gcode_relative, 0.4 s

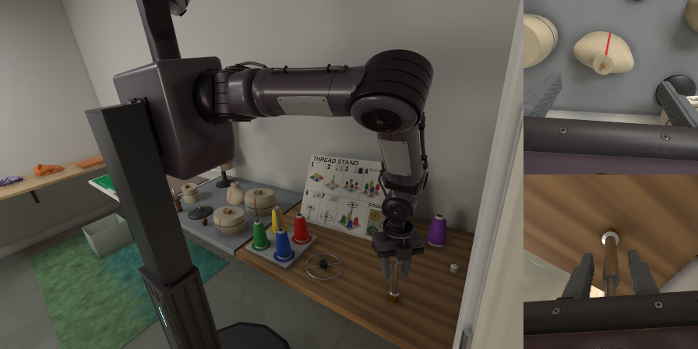R 287 -494 99, 1 0 -100, 65 -76 1, 38. L 446 421 292, 0 0 -100, 0 100 0, 110. Base. Camera -304 -656 645, 64 67 -37, 68 -72 -14

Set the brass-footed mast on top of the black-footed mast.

T1 G91 G1 X-0.1 Y0.2 Z0.4 A0.1 B0.1 C0.0 S0.0
T2 G91 G1 X0.4 Y-0.1 Z-0.1
